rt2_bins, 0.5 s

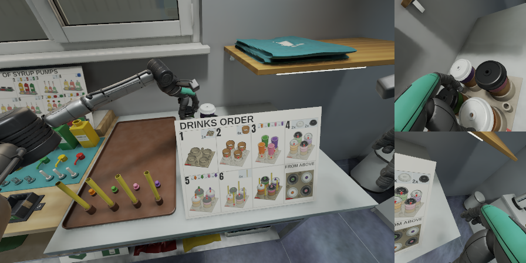R 425 -284 235, 0 0 -100, 89 -46 0, 96, tips 15 -12 123, 21 106 124, 4 106 125, -13 107 122, -28 104 102. L 621 203 165, 1 2 -100, -97 26 0, 70, tips 16 -3 125, 24 -88 125, 6 -90 125, -10 -40 66, -21 -39 59. Base. Camera 151 25 484, 73 23 -64, 27 -96 -4

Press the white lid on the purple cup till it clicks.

0 128 128 128 128 128 128 0 128 128 128 128 128 128 128 128 128 128 128 128 128 128 128 172 110 128 124 129 140 133 128 122 128 128 133 128 128 135 128 128 128 128 128 128 128 128 128 128
